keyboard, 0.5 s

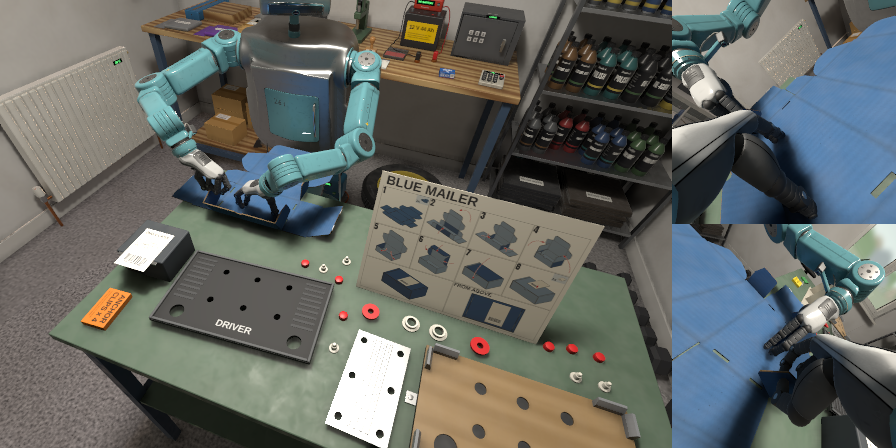R -308 672 770, -4 100 -9, 92 0 -39, 0, tips 18 40 104, 23 55 106, 7 45 62. L -179 705 753, 0 100 6, 90 3 -43, 96, tips 15 10 124, 21 -102 126, 5 -102 124. Base. Camera 1540, 4 70 71, 100 -6 0

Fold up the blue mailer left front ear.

R> a2 r2 s5 i1 thumb 1 1 -1
